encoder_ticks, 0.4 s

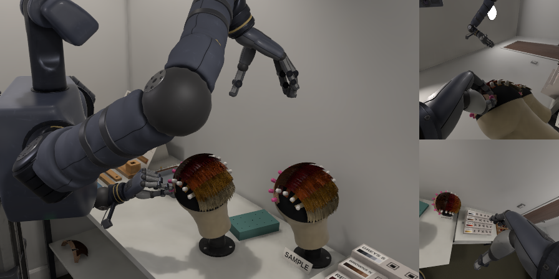R joints 130 40 -84 100 94 -97 60, 486 -149 618, 0 0 -100, 100 0 0, 96, tips 15 -12 123, 21 106 124, 4 106 125, -13 107 122, -28 104 102. L joints -46 -1 9 122 147 -51 -167, 332 183 228, 98 -12 -13, -6 46 -88, 0, tips 16 -36 124, 17 -58 126, 7 -45 63, -10 -43 56, -22 -41 51. Torso joints 754. Base. Camera 189 -1001 849, 20 91 -36, 98 -21 3
3530,2500,1090,3182,3116,939,2736,96,15,-12,123,21,106,124,4,106,125,-13,107,122,-28,104,102,1521,2040,2151,3435,3718,1471,149,0,16,-36,124,17,-58,126,7,-45,63,-10,-43,56,-22,-41,51,754,0,0,2048

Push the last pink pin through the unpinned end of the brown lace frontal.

3531,2499,1091,3182,3116,939,2736,96,15,-12,123,21,106,124,4,106,125,-13,107,122,-28,104,102,1487,2030,2151,3444,3725,1447,133,3,17,-34,124,17,-61,126,7,-45,63,-10,-43,56,-21,-41,51,754,0,0,2048
